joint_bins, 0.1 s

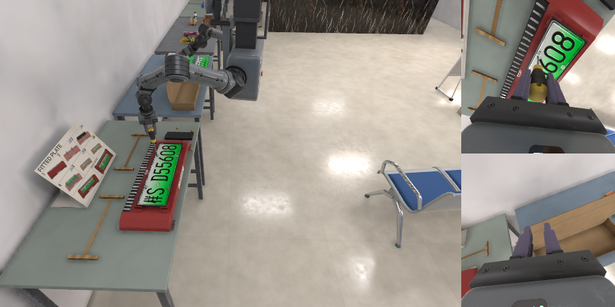R joints 64 73 -42 136 -83 -40 -34, 515 -342 406, 84 -10 -53, -11 -99 0, 26. L joints -43 135 25 109 -55 21 -102, 465 366 248, 0 1 -100, -90 -43 0, 31. Torso joints 507. Base. Camera -137 1442 1100, 11 -75 -66, -99 -16 1

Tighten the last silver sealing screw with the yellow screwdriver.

128 128 128 128 128 128 128 70 128 124 129 126 124 127 156 59 128 128 128 128
